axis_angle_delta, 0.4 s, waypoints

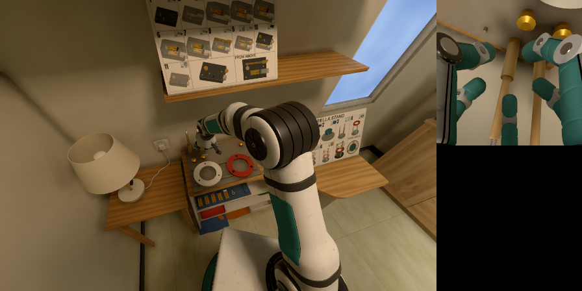R 576 394 149, 35 19 -92, -4 98 19, 52, tips 0 -34 147, 32 -11 146, 20 28 147, -20 28 147, -33 -10 147. Camera 19 205 817, 64 13 -75, 20 -98 0

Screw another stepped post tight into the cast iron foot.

position: -0.2 2.4 -0.7; rotation: -0.35 -0.15 0.92 10.4; thumb: 0.0 0.0 0.0; index: 0.0 0.0 0.0; middle: 0.0 0.0 0.0; ring: 0.0 0.0 0.0; little: 0.1 0.0 0.0
